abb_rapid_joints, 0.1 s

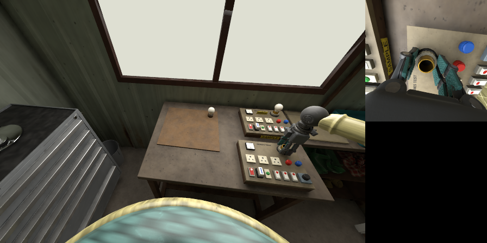R joints 108 73 60 112 90 76 136, 637 -459 73, 0 0 -100, -99 14 0, 47. Torso joints 640. Base. Camera 130 13 691, 70 12 -71, 17 -99 0
MoveAbsJ [107.6,73.4,59.5,112.1,89.5,75.8,135.7], vmax, fine, tool0;
g_MoveTo 46.6;
Set_torso [640.1];
Set_base [0.0,0.0,0.0];

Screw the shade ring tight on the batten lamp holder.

MoveAbsJ [107.6,73.4,59.5,112.2,89.4,75.5,139.3], vmax, fine, tool0;
g_MoveTo 43.7;
